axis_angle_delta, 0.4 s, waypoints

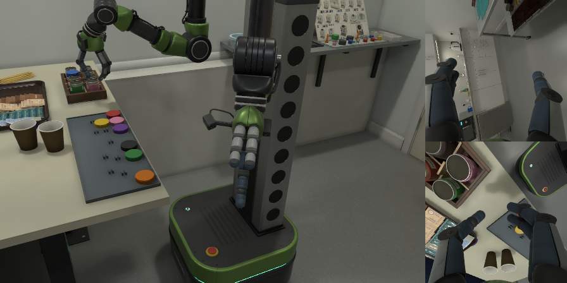R 451 -251 877, 0 0 -100, -79 61 0, 38, tips 0 -28 146, 12 27 146, -12 27 146. L 323 599 952, 48 75 -46, -25 -38 -89, 126, tips 0 75 145, 12 -74 147, -12 -74 147. Base. Camera 573 1020 1306, -36 -79 -50, -91 41 3

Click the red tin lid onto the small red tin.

right position: -2.8 9.2 -2.0; rotation: 0.16 0.19 0.97 2.3; gripper: 3.8; thumb: 0.0 0.0 0.0; index: 0.0 0.1 0.0; middle: 0.0 0.0 0.0
left position: 0.0 0.0 0.0
base: 0.0 0.0 0.0
